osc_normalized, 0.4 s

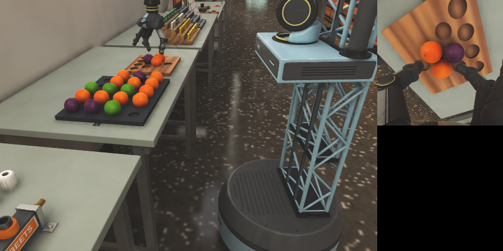R 626 -399 920, 1 0 -100, 76 -65 1, 68, tips 0 -47 176, 30 123 158, 0 44 178, -30 117 164. Camera 448 1068 1318, 1 -86 -51, -100 0 -2

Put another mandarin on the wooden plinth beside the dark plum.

[0.327, 0.603, 0.082, 0.010, 0.000, -0.105, 0.10, 0.000, 0.000, 0.000, 0.000, 0.000, 0.000, 0.000, 0.000, 0.000, 0.000, 0.023, -0.023]
